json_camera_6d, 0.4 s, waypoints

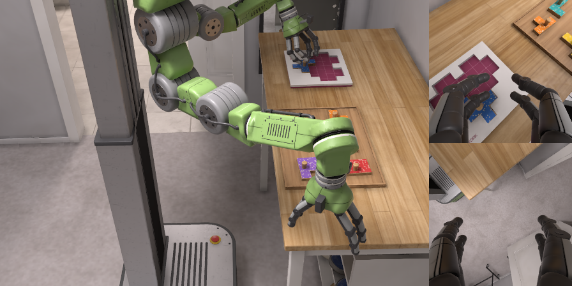R 242 188 1109, 8 77 63, 82 31 -48, 126, tips 18 -74 147, 18 74 147, -18 74 147, -18 -74 147. L 331 -307 1827, 44 87 23, -69 49 -53, 37, tips 18 27 147, 18 -27 147, -18 -27 146, -18 26 146. Base. Camera 1923, -4 -78 -63
{"right": {"position": [0.242, 0.188, 1.109], "rotation": [0.566, -0.558, 0.607, 0.821, 0.306, -0.483], "gripper": 0.126, "thumb": [0.018, -0.074, 0.147], "index": [0.018, 0.074, 0.147], "middle": [-0.018, 0.074, 0.147], "ring": [-0.018, -0.074, 0.147]}, "left": {"position": [0.331, -0.307, 1.827], "rotation": [0.577, -0.072, -0.814, -0.690, 0.491, -0.532], "gripper": 0.037, "thumb": [0.018, 0.027, 0.147], "index": [0.018, -0.027, 0.147], "middle": [-0.018, -0.027, 0.146], "ring": [-0.018, 0.026, 0.146]}, "base": [0.000, 0.000, 0.000]}

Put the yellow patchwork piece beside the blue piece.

{"right": {"position": [0.242, 0.187, 1.109], "rotation": [0.565, -0.559, 0.607, 0.821, 0.307, -0.482], "gripper": 0.126, "thumb": [0.018, -0.074, 0.147], "index": [0.018, 0.074, 0.147], "middle": [-0.018, 0.074, 0.147], "ring": [-0.018, -0.074, 0.147]}, "left": {"position": [0.312, -0.257, 1.762], "rotation": [0.257, 0.062, -0.964, -0.938, 0.256, -0.234], "gripper": 0.037, "thumb": [0.018, 0.026, 0.147], "index": [0.018, -0.027, 0.147], "middle": [-0.018, -0.027, 0.146], "ring": [-0.018, 0.027, 0.146]}, "base": [0.000, 0.000, 0.000]}
